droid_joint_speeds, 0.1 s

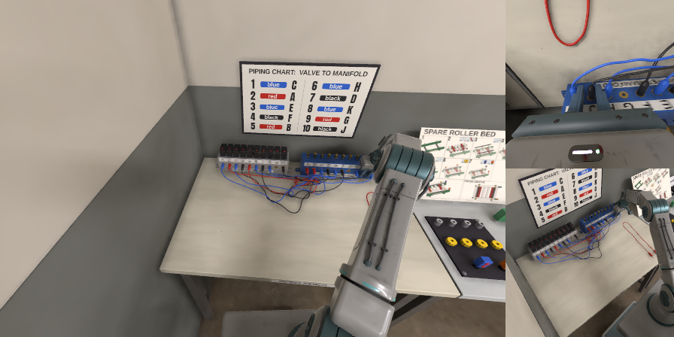R joints 34 60 0 58 13 44 -36, 697 -380 49, 34 -3 -94, 10 99 0, 21. Torso joints 508. Base. Camera 7 148 707, 75 -2 -66, -2 -100 0

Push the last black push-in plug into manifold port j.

[0.00, -0.11, -0.01, 0.11, 0.01, -0.01, 0.02, 0.76, 0.001, 0.000, 0.000, 0.00]
